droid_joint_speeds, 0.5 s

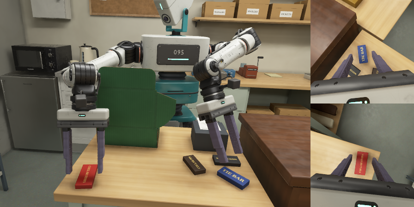R joints 69 44 -55 72 -117 90 -157, 619 -367 46, 25 -2 -97, -6 -100 0, 73. L joints 107 -2 -121 61 92 -73 94, 636 52 81, 40 25 -88, 53 -85 0, 69. Torso joints 383. Base. Camera 1144 -256 417, -93 14 -32, 14 99 3

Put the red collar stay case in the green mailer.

[-0.06, -0.02, -0.03, -0.07, -0.02, -0.11, -0.03, 0.43, 0.00, 0.00, 0.00, 0.00, 0.00, 0.00, 0.00, 0.46, 0.000, 0.000, 0.000, 0.000]
